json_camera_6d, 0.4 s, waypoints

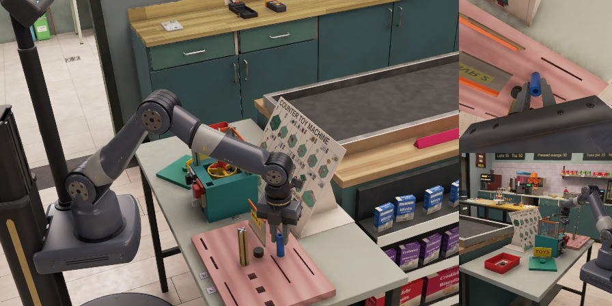R 138 234 1472, 7 87 50, 91 14 -39, 22. Base. Camera 1805, -7 -87 -50
{"arm": {"position": [0.138, 0.234, 1.472], "rotation": [0.408, -0.479, 0.777, 0.910, 0.144, -0.389], "gripper": 0.022}, "base": [0.000, 0.000, 0.000]}

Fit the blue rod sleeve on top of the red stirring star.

{"arm": {"position": [0.138, 0.229, 1.469], "rotation": [0.408, -0.477, 0.778, 0.910, 0.148, -0.386], "gripper": 0.000}, "base": [0.000, 0.000, 0.001]}
